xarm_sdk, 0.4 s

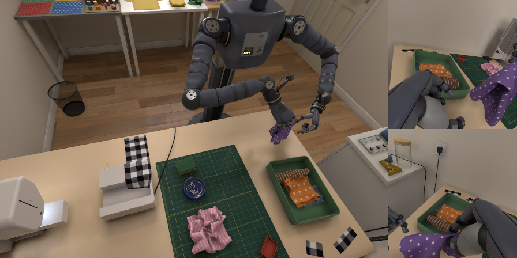R 498 37 1015, 7 44 -89, 98 11 14, 0, tips 13 36 125, 17 49 125, 6 45 63, -10 43 56, -22 42 51. L 478 172 912, -5 -84 -54, -99 10 -6, 26, tips 15 -19 124, 15 -75 125, 7 -44 74, -10 -40 66, -21 -39 59. Base. Camera 874 -573 1677, -54 23 -81, 28 96 8
right.set_servo_cartesian([497.8, 36.6, 1014.5, 171.3, -25.3, 100.0])
right.set_gripper_position(0)
right.move_thumb(13.2, 36.0, 125.2)
right.move_index(17.3, 48.9, 124.9)
right.move_middle(6.4, 45.0, 62.9)
right.move_ring(-9.7, 43.2, 55.7)
right.move_little(-21.9, 41.6, 51.1)
left.set_servo_cartesian([478.0, 171.7, 912.3, -173.5, -57.4, -101.0])
left.set_gripper_position(227)
left.move_thumb(15.0, -18.8, 124.1)
left.move_index(15.2, -75.3, 125.3)
left.move_middle(6.5, -43.6, 74.0)
left.move_ring(-10.1, -40.2, 65.7)
left.move_little(-21.4, -38.8, 59.2)
base.move(0.0, 0.0, 0.0)

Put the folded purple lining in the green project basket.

right.set_servo_cartesian([497.7, 36.6, 1014.7, 171.3, -25.3, 100.0])
right.set_gripper_position(1)
right.move_thumb(17.2, 61.3, 115.6)
right.move_index(21.4, 25.9, 113.3)
right.move_middle(6.4, 45.0, 62.8)
right.move_ring(-9.8, 43.5, 55.5)
right.move_little(-21.6, 41.6, 51.2)
left.set_servo_cartesian([473.9, 170.3, 926.1, -175.7, -54.3, -97.8])
left.set_gripper_position(324)
left.move_thumb(15.0, -11.1, 124.1)
left.move_index(15.2, -81.9, 125.3)
left.move_middle(6.5, -43.7, 74.1)
left.move_ring(-10.2, -40.2, 65.1)
left.move_little(-20.5, -39.0, 59.0)
